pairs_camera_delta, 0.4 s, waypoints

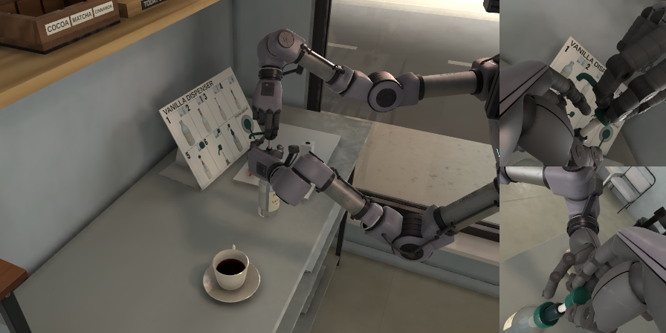R 61 -98 1228, -4 82 57, -8 57 -82, 20, tips 16 28 124, 22 62 125, 5 65 125, -12 43 56, -28 40 51. L 56 -57 1251, 28 -39 87, 96 17 -24, 24, tips 14 -20 125, 23 -73 125, 5 -43 73, -11 -40 65, -27 -38 58. Base. Camera 1694, 0 -82 -57

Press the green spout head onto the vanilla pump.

R: position x=+0 y=-1 z=-1 rotation rx=+0.0 ry=-1.2 rz=-0.9 grip=-13 thumb thumb_x=-1 thumb_y=+0 thumb_z=+0 index index_x=+0 index_y=-1 index_z=+0 middle middle_x=+0 middle_y=-1 middle_z=+0 ring ring_x=+0 ring_y=+0 ring_z=+0 little little_x=+0 little_y=-1 little_z=+1 | L: position x=-4 y=+8 z=-12 grip=+1 thumb thumb_x=+0 thumb_y=+0 thumb_z=+0 index index_x=+0 index_y=+0 index_z=+0 middle middle_x=+0 middle_y=+0 middle_z=+0 ring ring_x=+0 ring_y=+0 ring_z=+1 little little_x=+0 little_y=+0 little_z=+1 | base forward=+0 left=+0 turn_left=+0.0
